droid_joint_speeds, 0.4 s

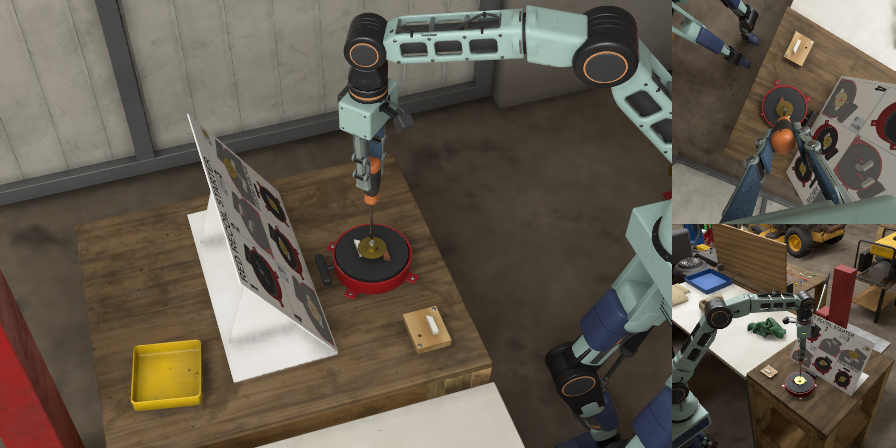R joints 17 34 -8 65 5 81 22, 567 -217 246, 0 0 -100, 73 69 0, 32. Torso joints 394. Base. Camera 886 922 1434, -14 -65 -75, -97 26 -4

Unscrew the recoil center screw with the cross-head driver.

[-0.24, -0.01, -0.39, 0.07, 0.23, -0.02, 1.90, 0.84, 0.000, 0.000, 0.000, 0.000]
